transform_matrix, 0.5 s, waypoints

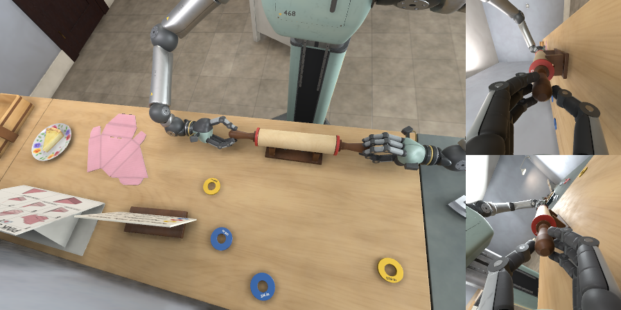R 434 -151 80, -20 98 -1, 65 13 -75, 26, tips 0 -20 145, 23 16 145, 0 23 147, -23 14 145. L 344 280 80, 21 -98 -4, 11 6 -99, 27, tips 0 21 144, 23 -15 145, 0 -24 147, -23 -16 145. Base. Camera 776 148 806, -32 -32 -89, -42 89 -17
right matrix: 0.729 0.653 -0.204 0.434 0.156 0.131 0.979 -0.151 0.666 -0.746 -0.006 0.080; gripper: 0.026; thumb: 0.000 -0.020 0.145; index: 0.023 0.016 0.145; middle: 0.000 0.023 0.147; ring: -0.023 0.014 0.145
left matrix: -0.972 0.107 0.208 0.344 -0.202 0.064 -0.977 0.280 -0.118 -0.992 -0.040 0.080; gripper: 0.027; thumb: 0.000 0.021 0.144; index: 0.023 -0.015 0.145; middle: 0.000 -0.024 0.147; ring: -0.023 -0.016 0.145
base: 0.000 0.000 0.000

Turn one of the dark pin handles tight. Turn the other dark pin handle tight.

right matrix: 0.514 0.834 -0.203 0.434 0.115 0.168 0.979 -0.151 0.850 -0.526 -0.010 0.080; gripper: 0.031; thumb: 0.000 -0.023 0.144; index: 0.023 0.018 0.145; middle: 0.000 0.026 0.147; ring: -0.023 0.016 0.145
left matrix: -0.961 -0.175 0.213 0.343 -0.217 0.006 -0.976 0.279 0.170 -0.984 -0.044 0.078; gripper: 0.031; thumb: 0.000 0.024 0.144; index: 0.023 -0.017 0.145; middle: 0.000 -0.025 0.146; ring: -0.023 -0.018 0.145
